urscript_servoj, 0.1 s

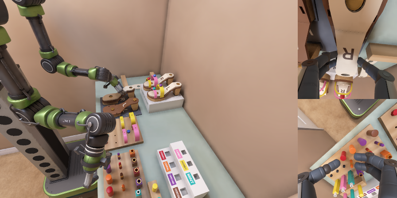R joints 37 -7 115 -41 -103 -103, 302 -473 948, 0 1 -100, 58 81 0, 28, tips 0 -24 129, 12 22 130, -12 22 131. L joints -31 -8 102 -49 -90 -48, 482 122 894, 54 -1 -84, 0 100 -1, 43, tips 0 30 145, 12 -29 146, -12 -31 146. Torso joints 735. Base. Camera 389 -747 1539, 25 72 -64, 96 -29 5
servoj([0.6392, -0.1233, 2.0107, -0.7191, -1.8059, -1.7929]) # right
rq_move(197) # right
set_thumb([0.000, -0.024, 0.129]) # right
set_index([0.012, 0.022, 0.130]) # right
set_middle([-0.012, 0.022, 0.131]) # right
servoj([-0.5373, -0.1476, 1.7722, -0.8610, -1.5714, -0.8415]) # left
rq_move(168) # left
set_thumb([0.000, 0.030, 0.145]) # left
set_index([0.012, -0.029, 0.146]) # left
set_middle([-0.012, -0.031, 0.146]) # left
set_torso([0.735])
set_base([0.000, 0.000, 0.0000])

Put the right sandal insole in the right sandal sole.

servoj([0.6378, -0.1224, 2.0095, -0.7198, -1.8067, -1.7921]) # right
servoj([-0.5362, -0.1453, 1.7562, -0.8603, -1.5646, -0.8346]) # left
rq_move(198) # left
set_thumb([0.000, 0.013, 0.140]) # left
set_index([0.012, -0.015, 0.143]) # left
set_middle([-0.012, -0.015, 0.142]) # left
